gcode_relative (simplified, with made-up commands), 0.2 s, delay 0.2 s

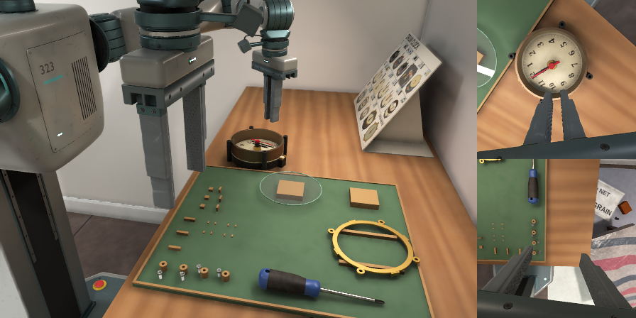R 467 -278 255, -1 -1 -100, -11 -99 1, 80. L 510 291 116, 0 0 -100, -72 70 0, 14. Base. Camera 626 -665 508, -19 86 -48, 98 21 0

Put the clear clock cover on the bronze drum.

T1 G91 G1 X8.3 Y47.2 Z-20.3 A0.0 B-0.2 C6.3 S80.3
T2 G91 G1 X15.6 Y-17.4 Z0.2 A0.1 B0.2 C18.8 S13.8
